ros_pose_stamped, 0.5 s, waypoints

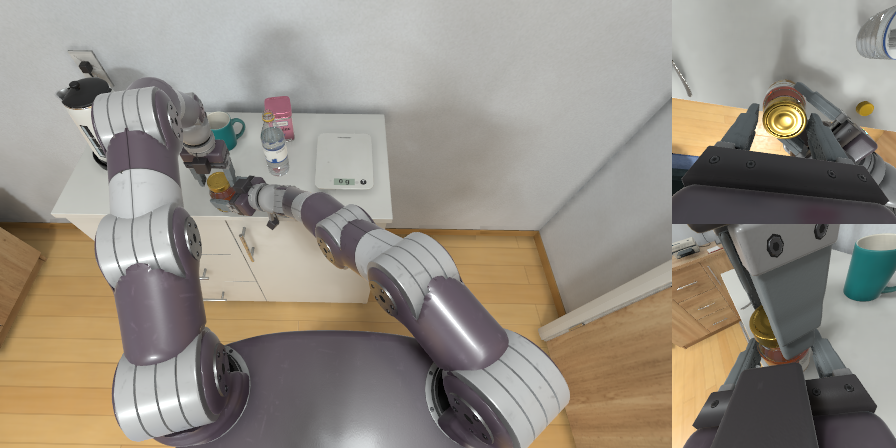R 564 311 54, 39 84 -39, 91 -42 0, 70. L 567 318 103, 0 0 -100, -1 -100 0, 67. Camera 13 4 805, 52 1 -85, 2 -100 0
right_pose: {position: {x: 0.5641, y: 0.3106, z: 0.0538}, orientation: {x: -0.702, y: -0.451, z: -0.465, w: 0.296}}
right_gripper: {position: 0.0696}
left_pose: {position: {x: 0.5673, y: 0.3178, z: 0.1029}, orientation: {x: 1.000, y: -0.005, z: 0.002, w: 0.002}}
left_gripper: {position: 0.0674}

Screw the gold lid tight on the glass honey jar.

right_pose: {position: {x: 0.5639, y: 0.3107, z: 0.0541}, orientation: {x: -0.701, y: -0.451, z: -0.466, w: 0.297}}
right_gripper: {position: 0.0560}
left_pose: {position: {x: 0.5673, y: 0.3182, z: 0.1032}, orientation: {x: 1.000, y: -0.007, z: 0.003, w: 0.001}}
left_gripper: {position: 0.0464}
